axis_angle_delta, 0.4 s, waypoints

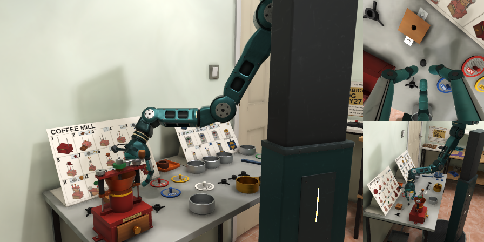R 227 438 75, 0 0 -100, 44 -90 0, 28, tips 0 -22 153, 19 11 153, -19 11 152. Base. Camera -766 576 481, 94 -29 -18, -30 -95 -2

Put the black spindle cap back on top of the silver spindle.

position: -0.1 0.0 -5.6; rotation: -0.98 0.19 0.04 0.2; gripper: 2.7; thumb: 0.0 0.0 0.0; index: 0.0 0.0 0.0; middle: 0.0 0.0 0.0
base: 0.0 0.0 0.0
